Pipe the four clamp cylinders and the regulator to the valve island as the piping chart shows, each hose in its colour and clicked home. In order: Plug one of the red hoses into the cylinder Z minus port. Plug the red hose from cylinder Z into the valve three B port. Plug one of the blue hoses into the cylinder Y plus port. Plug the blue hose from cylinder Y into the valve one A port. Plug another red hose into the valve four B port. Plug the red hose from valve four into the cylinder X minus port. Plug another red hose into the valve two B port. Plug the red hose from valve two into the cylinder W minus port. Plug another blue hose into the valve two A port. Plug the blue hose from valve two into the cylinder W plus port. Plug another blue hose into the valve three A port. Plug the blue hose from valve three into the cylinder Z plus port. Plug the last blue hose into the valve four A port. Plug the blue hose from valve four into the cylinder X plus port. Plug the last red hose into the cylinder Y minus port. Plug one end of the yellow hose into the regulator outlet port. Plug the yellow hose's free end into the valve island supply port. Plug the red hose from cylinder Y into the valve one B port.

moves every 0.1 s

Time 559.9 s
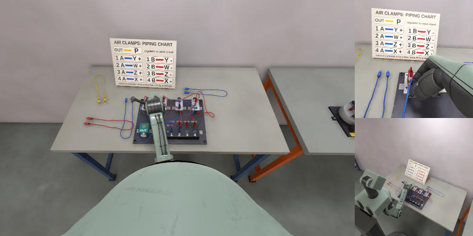C556 R458681396453586518535500594000t519541649i522569650m508553579r486550572e496657275 E500556

R501497499t500492500i499510500
R503494499t500492500i499510500
R505490498t500497500i499503500m500500503
R507484498t500500501
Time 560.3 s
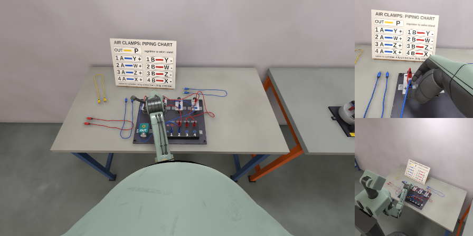C556 R459678396453586518535500594014t519533648i520580650m508553585r487549579e497657276 E500556

R509476497t500501500m500500503
R511469496m499500503
R511467496t500501500
R509470497
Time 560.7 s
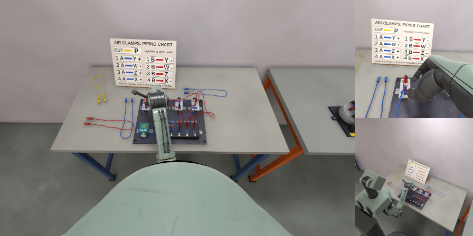C556 R464666394453586518535499594012t519534649i520579650m508552589r487549579e497656278 E500556

R507478498m500500501
R505487498
R502494499
hold
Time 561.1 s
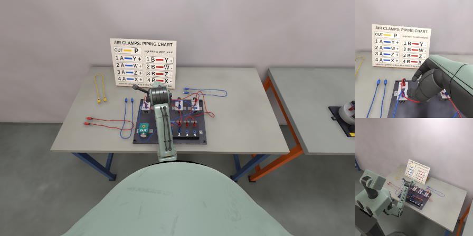C556 R466659393453586518535500594012t519534649i520579650m508552590r487549579e498656280 E500556

hold
R500500500
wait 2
Rt500499500i500501501
Rt500489502i499513503
Rt500472502i499529502
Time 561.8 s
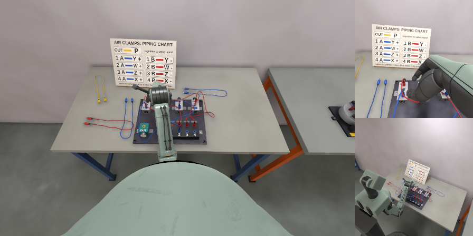C556 R466659393453586518535500594021t519529650i520586652m508552590r487549579e498655280 E500556

Rt500460500i499536499
Rt500463497i500533496
hold
hold
